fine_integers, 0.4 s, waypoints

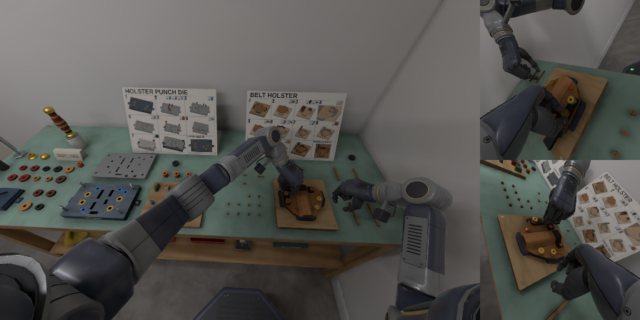R 433 -334 70, 0 0 -100, 79 61 0, 12, tips 15 28 124, 15 65 125, 7 43 74, -10 40 66, -22 39 59. L 491 -157 51, 0 0 -100, 49 87 0, 1, tips 16 -36 123, 16 -61 124, 7 -45 63, -10 -42 57, -22 -41 51. Base. Head 3 48. Camera 114 1 640, 67 4 -75, 5 -100 0
43319,-33409,7020,-13833,-28151,-46,1157,1505,2774,12413,1499,6532,12550,657,4330,7400,-993,4023,6602,-2164,3909,5942,49115,-15693,5095,7938,30342,-44,143,1620,-3630,12331,1558,-6073,12436,657,-4473,6276,-971,-4168,5660,-2169,-4131,5130,0,0,0,520,8375

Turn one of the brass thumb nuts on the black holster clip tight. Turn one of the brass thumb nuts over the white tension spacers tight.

43291,-33421,7049,-13836,-28158,-53,1118,1494,2814,12434,1480,6517,12547,651,4339,7421,-996,4012,6547,-2113,3909,5915,48834,-15541,5014,7002,30589,-26,153,1626,-3531,12317,1552,-6174,12470,653,-4478,6265,-970,-4288,5639,-2135,-4131,5134,-11,1,-2,541,8379
